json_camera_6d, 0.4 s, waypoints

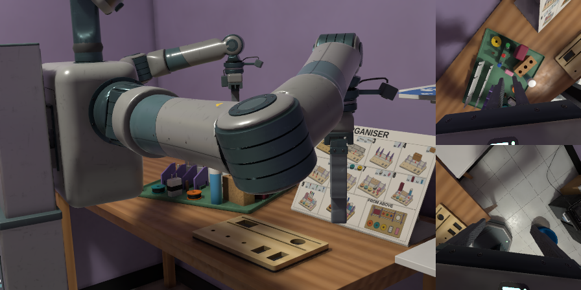R 212 102 949, 5 98 20, -19 20 -96, 128. L 63 -80 1838, 4 98 19, 1 19 -98, 24. Base. Camera 1269, -4 -98 -20
{"right": {"position": [0.212, 0.102, 0.949], "rotation": [0.981, -0.006, -0.196, -0.191, 0.205, -0.960], "gripper": 0.128}, "left": {"position": [0.063, -0.080, 1.838], "rotation": [0.999, -0.044, -0.002, 0.006, 0.189, -0.982], "gripper": 0.024}, "base": [0.000, 0.000, 0.000]}

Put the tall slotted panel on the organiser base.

{"right": {"position": [0.212, 0.103, 0.949], "rotation": [0.981, -0.006, -0.196, -0.191, 0.204, -0.960], "gripper": 0.128}, "left": {"position": [0.008, -0.027, 2.009], "rotation": [0.903, 0.045, -0.427, -0.427, 0.200, -0.882], "gripper": 0.024}, "base": [0.000, 0.000, 0.000]}
